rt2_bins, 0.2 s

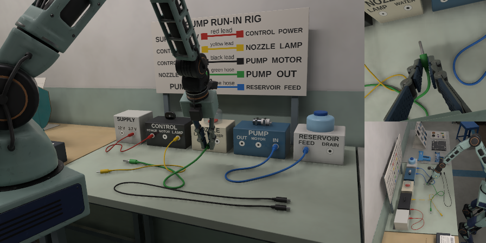R 597 24 93, 38 16 -91, 37 -93 -1, 15. Base. Camera -161 -600 416, 70 67 -25, 68 -73 -6

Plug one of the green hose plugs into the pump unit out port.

0 148 109 117 128 128 118 255 128 128 128
